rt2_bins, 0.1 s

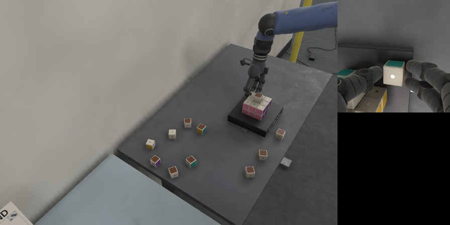R 815 -377 71, -5 19 -98, 18 -96 -20, 37, tips 0 -30 177, 15 30 178, -15 30 178. Base. Camera 199 557 1013, 59 -41 -70, -64 -77 -8

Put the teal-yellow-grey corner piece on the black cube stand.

0 129 128 128 128 128 128 189 128 128 128 128 128 128 128 128 128 128 128 128
